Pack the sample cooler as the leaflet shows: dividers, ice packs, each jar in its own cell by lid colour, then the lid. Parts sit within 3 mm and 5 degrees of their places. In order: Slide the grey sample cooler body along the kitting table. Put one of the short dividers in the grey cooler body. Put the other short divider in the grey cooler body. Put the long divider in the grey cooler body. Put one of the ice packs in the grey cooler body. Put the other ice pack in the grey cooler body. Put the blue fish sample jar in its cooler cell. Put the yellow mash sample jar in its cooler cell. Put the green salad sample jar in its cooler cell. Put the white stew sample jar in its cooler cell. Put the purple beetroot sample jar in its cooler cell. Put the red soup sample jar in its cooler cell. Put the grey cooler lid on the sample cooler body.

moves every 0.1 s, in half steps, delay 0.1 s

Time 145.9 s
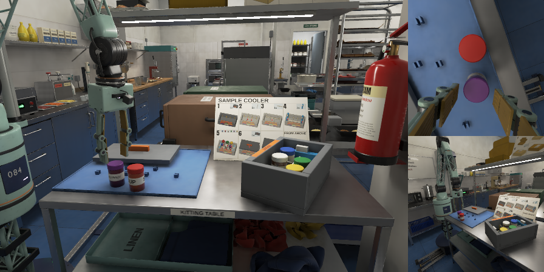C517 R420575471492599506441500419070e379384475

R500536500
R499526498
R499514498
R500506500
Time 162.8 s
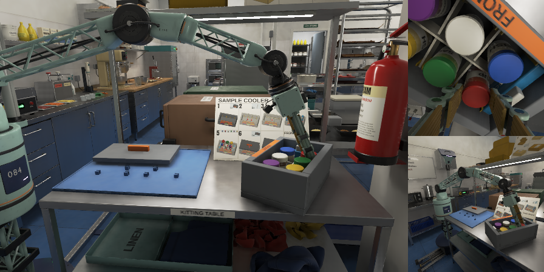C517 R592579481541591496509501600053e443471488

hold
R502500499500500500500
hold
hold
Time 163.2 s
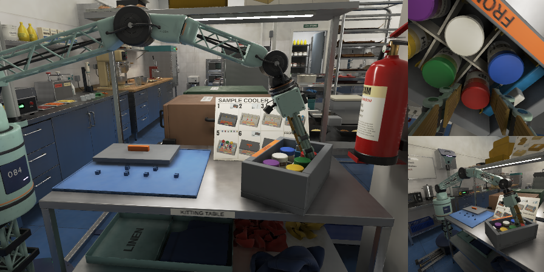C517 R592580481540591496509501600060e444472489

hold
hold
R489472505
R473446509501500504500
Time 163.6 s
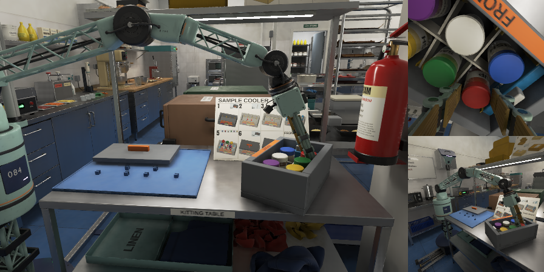C517 R592580481540591496509501600060e444472488

R447432518500500508500
R428450525501502512500
R412468533502502516500
R402476536501500518500
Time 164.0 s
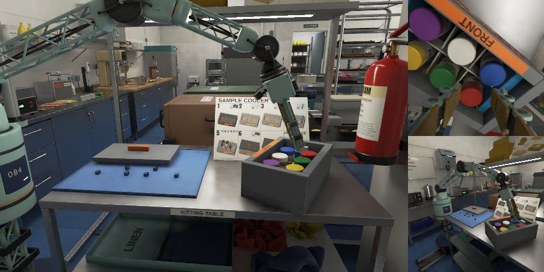C517 R582569484538593496509501600060e438455490

R400490536501500520500
R398496537501500520484
R396498537501500520500
R395504540502500522500
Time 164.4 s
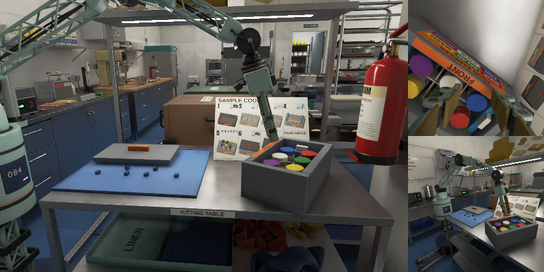C517 R559565493528596497509501600059e429436494

R393504540502502522500
R392504539502502522500
R392504539502500524500
R396504537504500524500
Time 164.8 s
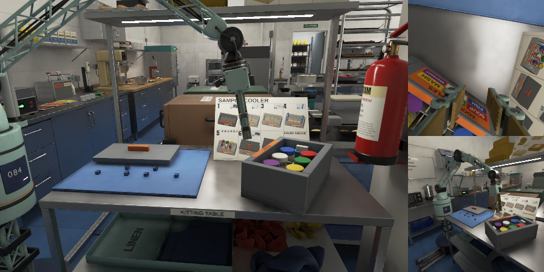C517 R536566501518598497510501600044e421424499

R394504538504502522500
R392502539502502522500
R395504540502500522500
R395506540504500522500
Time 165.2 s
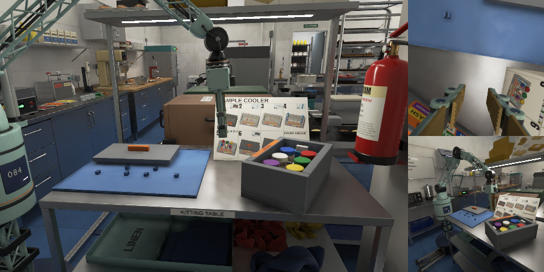C517 R514566509506600499511501599044e414415503

R392504539504500522500
R392502539502500522500
R395504540502502522500
R395504540504502522500
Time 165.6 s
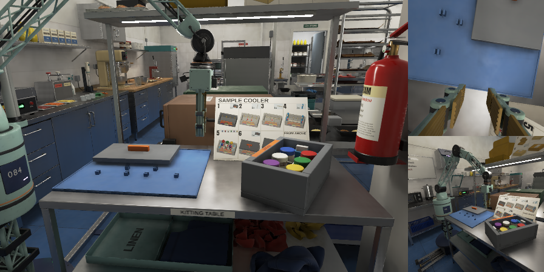C517 R492567517495600500511501599044e407407507

R394502538504500522500
R394502538504500522500
R393504540504500522500
R394504538503500520500
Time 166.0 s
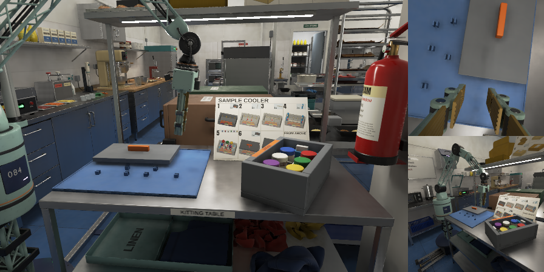C517 R470567525483599502511500599044e402402511

R394504538503502520500
R396504538503502520500
R398506537503500520500
R398508537503500520500
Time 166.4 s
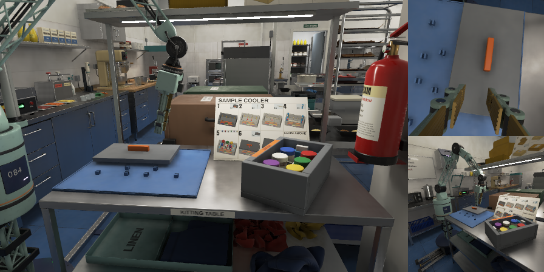C517 R448568533473596503512500599044e396397515

R402514536503502520500
R411520532503502520500
R432526524502500516500
R455530518503500512500
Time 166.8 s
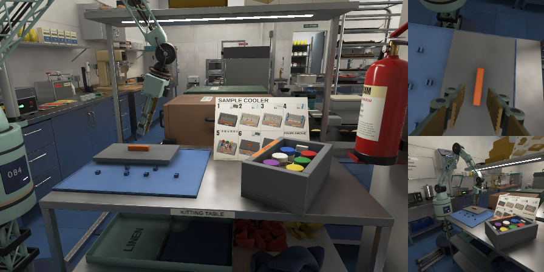C517 R429571540463593504512500599044e394396520

R477520508
hold
hold
hold
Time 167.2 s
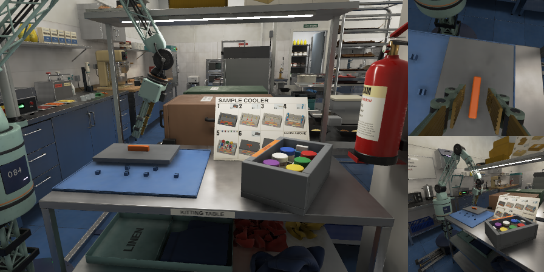C517 R424574542460592505512500599044e396398522

R501524502
R499546502
R501562502
R500560500500502500500
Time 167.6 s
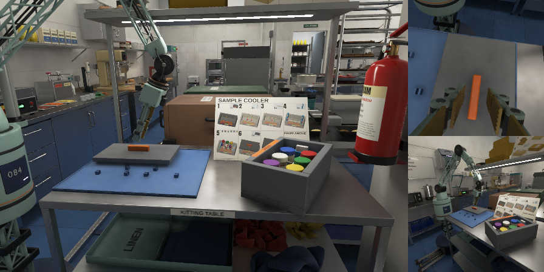C517 R424581542459591505512500599044e399401522

R500550500
R500540500
R500520500
hold
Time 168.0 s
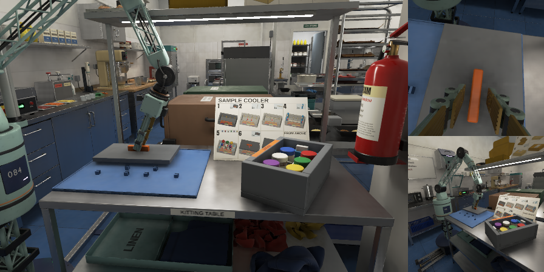C517 R424591542459591505513500599044e406409524

hold
R500500500500500500463
hold
hold
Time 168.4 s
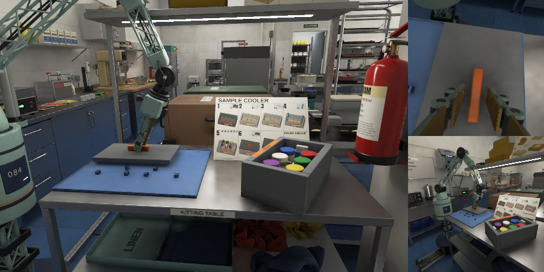C517 R424591542459591505513500599039e406409524

hold
hold
hold
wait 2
R501470498
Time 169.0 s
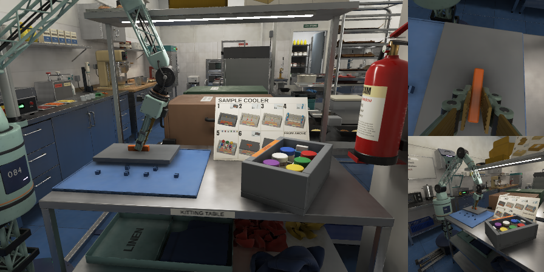C517 R424591542459591505513500599019e406410524

R503440497
R505420497499502498500
R511420495500504500500
R518418491499508504500
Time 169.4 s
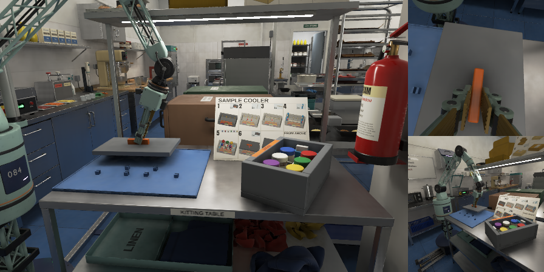C517 R425581542461592506514500599019e400402522

R526418487499510504500
R537422482501514502500
R546426478501518502500
R560434470501524502500
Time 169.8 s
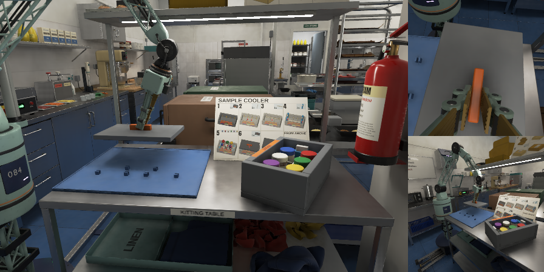C517 R430564539461592508521500598019e392394516

R571444465501528502500
R583458460501532502500
R590470456500534500500
R594484455500536500500
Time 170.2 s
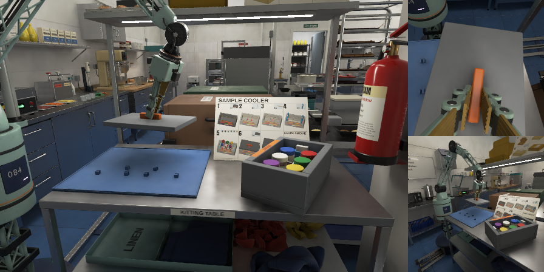C517 R445551532462591516540500592019e392392507

R595494452500538500500
R597500452501540498500
R595500452501538498500
R595500452499538496500
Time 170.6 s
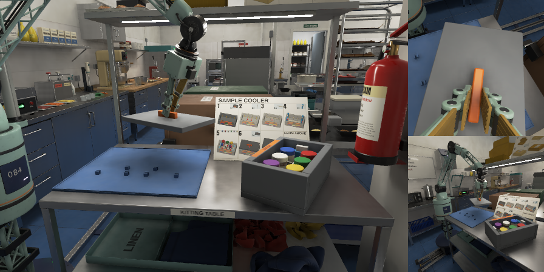C517 R465548522467591526563501577019e400399497

R597502454499538496500
R597502454499540496500
R596500454501540496500
R596500454501540496500
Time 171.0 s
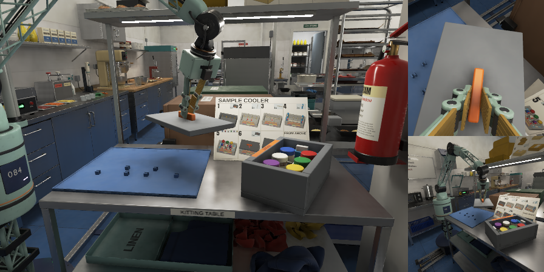C517 R485548512475591533582502557019e407407488

R595502452499538496500
R597502452499538496500
R597502454501540496500
R597500452501540496500
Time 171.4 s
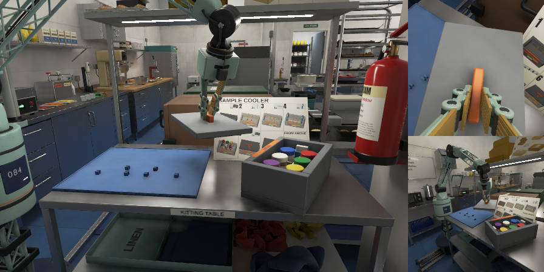C517 R505548502485591538595502532019e414415481

R597500454501540496500
R597502454499540496500
R597502454498540494500
R597502454498538494500
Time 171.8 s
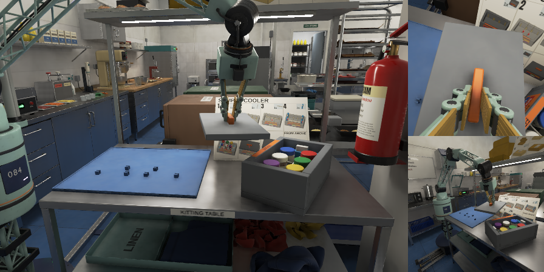C517 R525547492496591541600503505019e421425474

R597500452500540494500
R597504452501540496500
R597508454501540496500
R600514455498540494500
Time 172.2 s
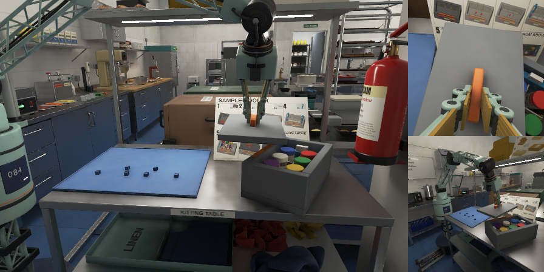C517 R545547482507592540597503477019e427438468

R596520456498538494500
R590530458500536494500
R581542462500532494500
R559550472500524494500
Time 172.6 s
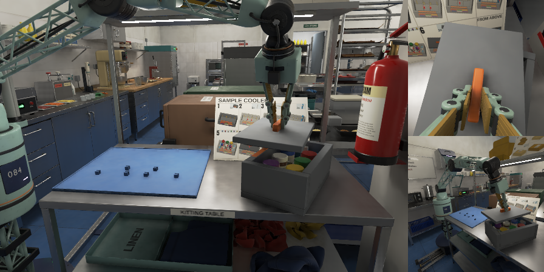C517 R565550472517592535588502452019e436456465

R533548485500514494500
R513530495
hold
hold
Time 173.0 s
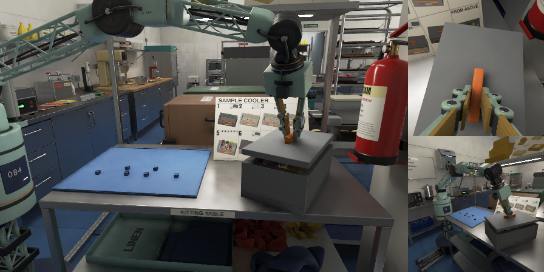C517 R573560468523591534582501442019e439466463

hold
hold
hold
R500506500
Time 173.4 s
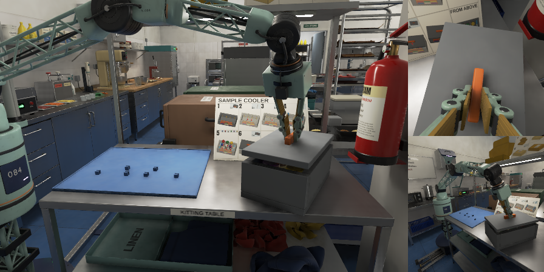C517 R573559468523591533582500442019e438464463

R500514500
R500518500
R500516500
R500514500
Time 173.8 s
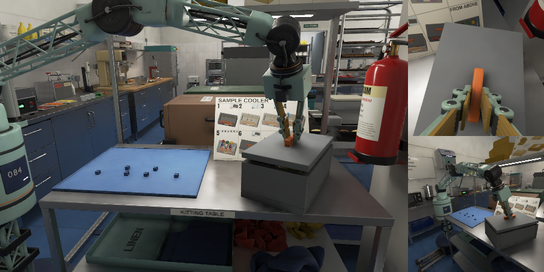C517 R573562468523591534582500442019e439465463

R500516500
R500514500
R499510498498502501500
R500506500
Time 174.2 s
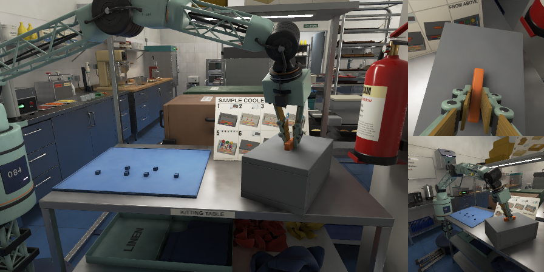C517 R573564468524591534582500442019e439466463

R500502500
hold
hold
R500502500498500501521
hold
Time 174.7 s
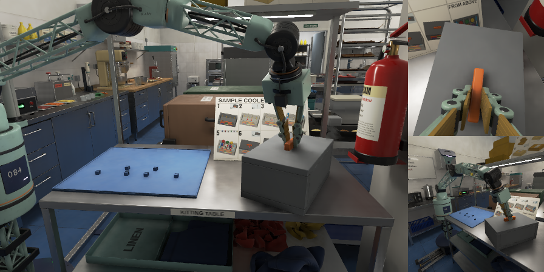C517 R573564468524591534581500442019e439465463

hold
hold
hold
hold
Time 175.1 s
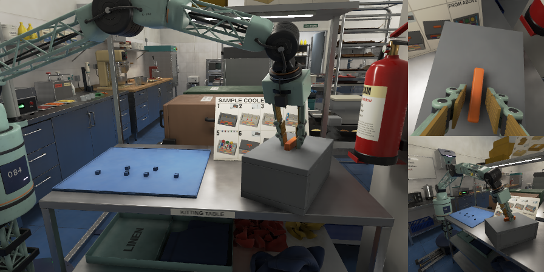C517 R573565468524591533581500442040e439465463

hold
hold
R498470501
R494442502498500501500
R486418502495500503500
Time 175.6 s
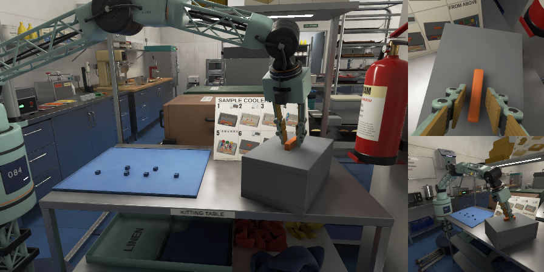C517 R573561468524591533581500442040e438464463

R478416504491500506540
R466418505487500512500
R450418505483498515500
R436434508478498518500
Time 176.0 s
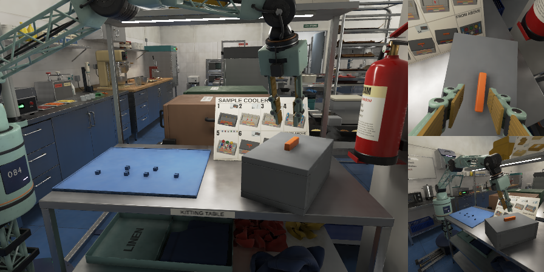C517 R567543469520594526581499442055e435453467

R424446510473500522500
R422460510469500523500
R428474509471500524500
R444498506478500520500
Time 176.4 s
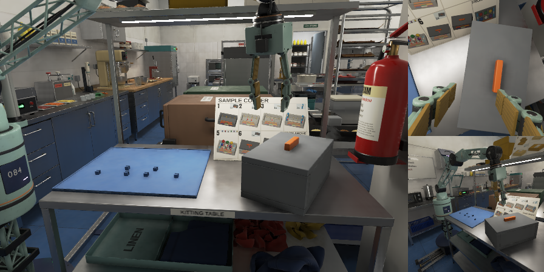C517 R554534470510599511581498442080e429438476

R464516503485498514500
R482518501
R492508502496500507500
hold
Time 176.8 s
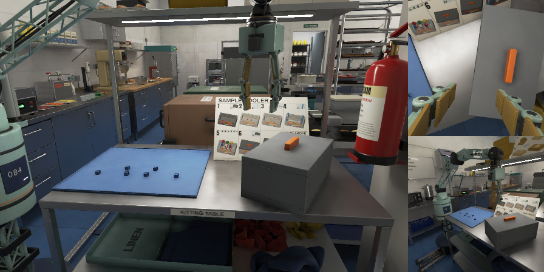C517 R545535471502600500582499442080e427434481

hold
R500500500
hold
hold
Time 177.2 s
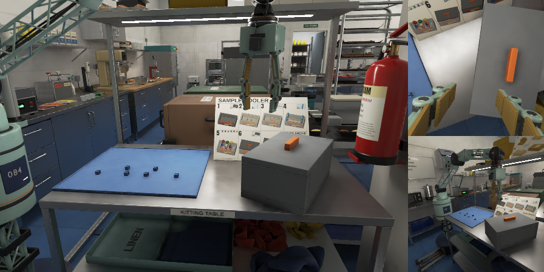C517 R545535471500600500581500442080e428436482

hold
hold
hold
hold
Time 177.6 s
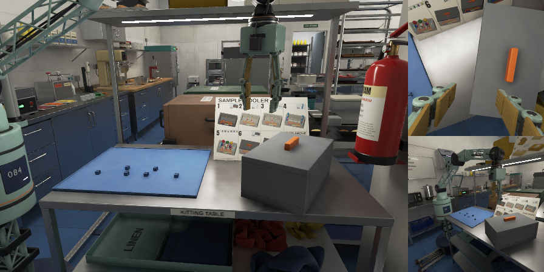C517 R545535471500600500581500442080e429436482

hold
hold
hold
hold
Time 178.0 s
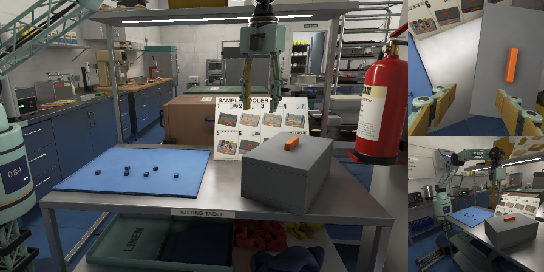C517 R545535471500600500581500442080e429436482

done
